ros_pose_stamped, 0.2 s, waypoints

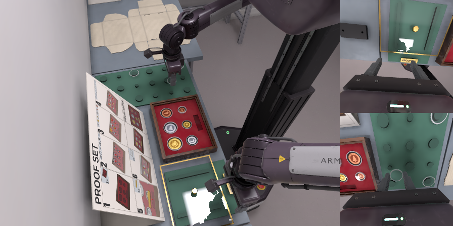R 299 -201 70, 0 -1 -100, -15 -99 1, 37. L 314 308 99, 0 -1 -100, -15 -99 0, 81. Base. Camera 562 462 822, -21 -55 -81, -93 37 -1
right_pose: {position: {x: 0.2987, y: -0.2006, z: 0.0703}, orientation: {x: 0.997, y: -0.075, z: 0.001, w: 0.003}}
right_gripper: {position: 0.0366}
left_pose: {position: {x: 0.3137, y: 0.3078, z: 0.0988}, orientation: {x: 0.997, y: -0.074, z: 0.000, w: 0.003}}
left_gripper: {position: 0.0810}
base: {forward: 0.0000, left: 0.0000, turn_left: 0.000}

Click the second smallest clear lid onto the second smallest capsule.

right_pose: {position: {x: 0.3037, y: -0.1486, z: 0.0699}, orientation: {x: 0.997, y: -0.074, z: 0.001, w: 0.000}}
right_gripper: {position: 0.0269}
left_pose: {position: {x: 0.3138, y: 0.3078, z: 0.0988}, orientation: {x: 0.997, y: -0.074, z: 0.001, w: 0.002}}
base: {forward: 0.0000, left: 0.0001, turn_left: 0.000}
